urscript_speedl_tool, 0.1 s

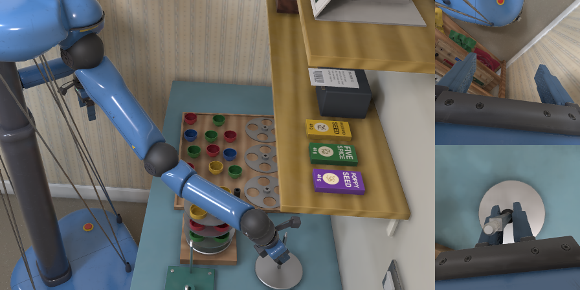R 239 1168 879, 44 87 23, 46 0 -89, 20. L -467 1214 1591, 1 100 0, -52 0 86, 94. Base. Camera 2085, 3 65 76, 100 -5 0

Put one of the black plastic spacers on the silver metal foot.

speedl(in_tool([-0.038, 0.000, 0.071, 0.00, 0.00, 0.00]), a=5) # right
rq_move(218) # right
speedl(in_tool([0.000, 0.000, 0.000, 0.00, 0.00, 0.00]), a=5) # left
rq_move(0) # left
set_base([0.000, 0.000, 0.00])
